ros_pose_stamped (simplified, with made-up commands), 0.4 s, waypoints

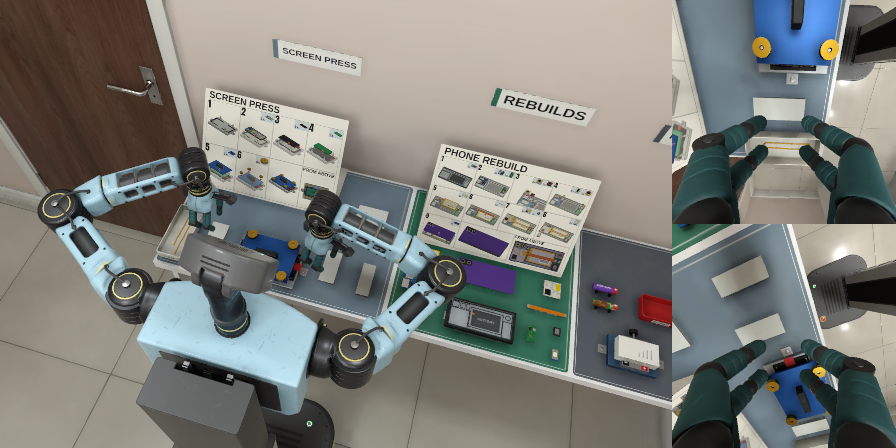R 376 -83 137, 0 1 -100, -94 35 0, 35, tips 18 -26 131, 19 25 131, -19 25 131, -19 -26 131. L 404 238 138, 1 0 -100, -100 -2 -1, 35, tips 19 26 131, 19 -26 131, -19 -26 131, -19 25 131. Base. Camera -315 -275 1399, 53 12 -84, 27 -96 3
right_pose: {position: {x: 0.3756, y: -0.0835, z: 0.1372}, orientation: {x: -0.569, y: 0.823, z: 0.003, w: 0.004}}
right_gripper: {position: 0.0350}
right_thumb: {thumb_x: 0.0185, thumb_y: -0.0259, thumb_z: 0.1312}
right_index: {index_x: 0.0186, index_y: 0.0253, index_z: 0.1311}
right_middle: {middle_x: -0.0186, middle_y: 0.0254, middle_z: 0.1309}
right_ring: {ring_x: -0.0186, ring_y: -0.0261, ring_z: 0.1310}
left_pose: {position: {x: 0.4036, y: 0.2381, z: 0.1380}, orientation: {x: -0.715, y: 0.699, z: -0.002, w: 0.002}}
left_gripper: {position: 0.0351}
left_thumb: {thumb_x: 0.0186, thumb_y: 0.0257, thumb_z: 0.1312}
left_index: {index_x: 0.0186, index_y: -0.0256, index_z: 0.1310}
left_middle: {middle_x: -0.0186, middle_y: -0.0256, middle_z: 0.1311}
left_ring: {ring_x: -0.0186, ring_y: 0.0254, ring_z: 0.1312}
base: {forward: 0.0000, left: 0.0000, turn_left: 0.000}

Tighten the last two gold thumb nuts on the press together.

right_pose: {position: {x: 0.3890, y: -0.1233, z: 0.1472}, orientation: {x: -0.664, y: 0.747, z: -0.001, w: 0.001}}
right_gripper: {position: 0.0353}
right_thumb: {thumb_x: 0.0185, thumb_y: -0.0262, thumb_z: 0.1311}
right_index: {index_x: 0.0186, index_y: 0.0260, index_z: 0.1307}
right_middle: {middle_x: -0.0186, middle_y: 0.0255, middle_z: 0.1308}
right_ring: {ring_x: -0.0186, ring_y: -0.0258, ring_z: 0.1310}
left_pose: {position: {x: 0.3907, y: 0.2760, z: 0.1480}, orientation: {x: -0.794, y: 0.608, z: 0.003, w: 0.001}}
left_gripper: {position: 0.0355}
left_thumb: {thumb_x: 0.0187, thumb_y: 0.0265, thumb_z: 0.1310}
left_index: {index_x: 0.0186, index_y: -0.0257, index_z: 0.1311}
left_middle: {middle_x: -0.0186, middle_y: -0.0260, middle_z: 0.1310}
left_ring: {ring_x: -0.0186, ring_y: 0.0252, ring_z: 0.1313}
base: {forward: 0.0000, left: -0.0001, turn_left: 0.000}
